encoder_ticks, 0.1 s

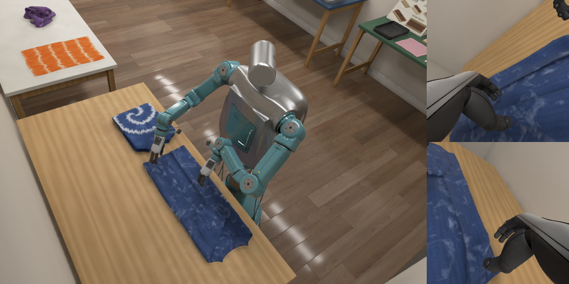R joints 22 29 -26 99 39 -65 -8, 482 -193 107, 0 0 -100, 82 57 0, 48, tips 15 15 124, 21 78 125, 4 78 125. L joints 53 16 -98 115 14 -110 118, 335 47 106, 1 0 -100, -92 -38 -1, 48, tips 15 -15 124, 21 -78 125, 4 -78 125. Torso joints 415. Base. Camera 975 793 1504, -44 -50 -75, -83 55 12
2293,2380,1757,3171,2496,1306,1957,48,15,15,124,21,78,125,4,78,125,2651,2235,934,3356,2211,800,3393,48,15,-15,124,21,-78,125,4,-78,125,415,0,0,2048

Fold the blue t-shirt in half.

2293,2380,1758,3171,2496,1306,1957,48,15,16,124,21,79,125,4,79,125,2758,2212,833,3356,2313,838,3503,48,15,-15,124,21,-78,125,4,-78,125,414,0,0,2048
